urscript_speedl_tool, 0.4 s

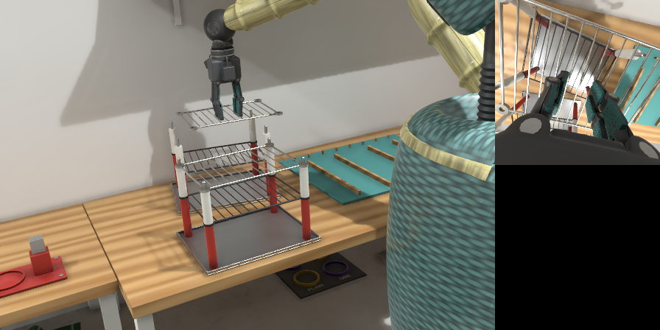R -86 404 1484, 0 100 0, 95 0 32, 42. Base. Camera 651, -3 36 93, 100 8 0

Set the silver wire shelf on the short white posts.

speedl(in_tool([0.005, -0.079, 0.007, -0.01, 0.00, 0.19]), a=5)
rq_move(183)
set_base([0.000, 0.000, 0.000])
